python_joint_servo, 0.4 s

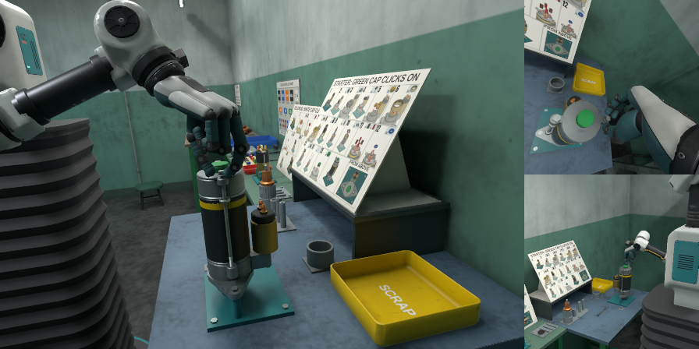R joints 13 47 104 27 -81 35, 483 -489 254, 3 -1 -100, 89 -46 3, 17, tips 15 31 124, 24 63 125, 6 63 125, -10 40 66, -21 40 59. Torso joints 446. Base. Camera 460 -960 361, 17 95 -25, 98 -20 -7
arm.servo_j([0.232, 0.822, 1.823, 0.476, -1.422, 0.619])
arm.gripper.move(0.017)
arm.move_thumb(0.015, 0.031, 0.124)
arm.move_index(0.024, 0.063, 0.125)
arm.move_middle(0.006, 0.063, 0.125)
arm.move_ring(-0.010, 0.040, 0.066)
arm.move_little(-0.021, 0.040, 0.059)
torso.move(0.446)
base.move(0.000, 0.000, 0.000)

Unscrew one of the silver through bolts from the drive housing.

arm.servo_j([0.331, 0.640, 1.769, 0.164, -1.606, 0.792])
arm.move_middle(0.006, 0.062, 0.125)
